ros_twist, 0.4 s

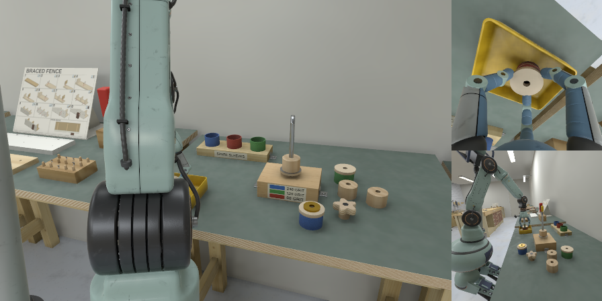R 337 198 49, 0 0 -100, 0 100 0, 52, tips 0 -33 147, 30 17 147, -30 17 147. Base. Camera -312 -226 458, 86 33 -40, 34 -94 -5

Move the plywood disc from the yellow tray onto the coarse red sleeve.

twist: {linear: {x: 0.000, y: 0.000, z: 0.007}, angular: {x: 0.00, y: 0.00, z: 0.00}}
gripper: {position: 0.035}
thumb: {thumb_x: 0.000, thumb_y: 0.019, thumb_z: -0.005}
index: {index_x: -0.020, index_y: -0.013, index_z: -0.007}
middle: {middle_x: 0.020, middle_y: -0.013, middle_z: -0.007}
cmd_vel: {linear: {x: 0.000, y: 0.000}, angular: {z: 0.000}}
